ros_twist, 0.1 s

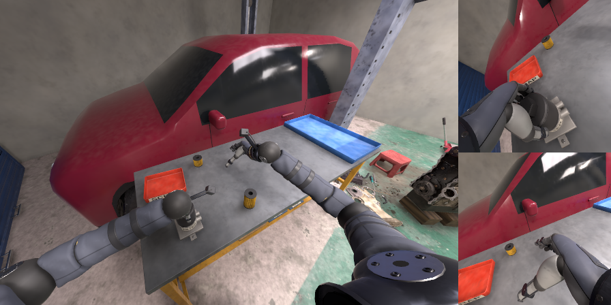R 623 -230 221, 39 60 -70, 84 -54 0, 96, tips 15 -12 123, 21 106 124, 4 106 125, -13 107 122, -28 104 102. L 501 8 109, 0 0 -100, -99 -14 0, 72, tips 16 -5 125, 22 -91 125, 4 -92 126, -13 -86 122, -27 -84 111. Base. Camera 131 -33 656, 73 -29 -62, -36 -93 0

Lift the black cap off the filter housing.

right_twist: {linear: {x: 0.000, y: 0.000, z: 0.000}, angular: {x: 0.00, y: 0.00, z: 0.00}}
right_gripper: {position: 0.096}
right_thumb: {thumb_x: 0.000, thumb_y: 0.000, thumb_z: 0.000}
right_index: {index_x: 0.000, index_y: 0.000, index_z: 0.000}
right_middle: {middle_x: 0.000, middle_y: 0.000, middle_z: 0.000}
right_ring: {ring_x: 0.000, ring_y: 0.000, ring_z: 0.000}
right_little: {little_x: 0.000, little_y: 0.000, little_z: 0.000}
left_twist: {linear: {x: 0.006, y: 0.000, z: 0.003}, angular: {x: 0.02, y: -0.01, z: 0.02}}
left_gripper: {position: 0.076}
left_thumb: {thumb_x: 0.001, thumb_y: 0.017, thumb_z: 0.000}
left_index: {index_x: 0.001, index_y: -0.017, index_z: 0.000}
left_middle: {middle_x: 0.000, middle_y: -0.016, middle_z: 0.003}
left_ring: {ring_x: 0.000, ring_y: -0.014, ring_z: 0.000}
left_little: {little_x: 0.000, little_y: -0.009, little_z: -0.005}
cmd_vel: {linear: {x: 0.000, y: 0.000}, angular: {z: 0.00}}
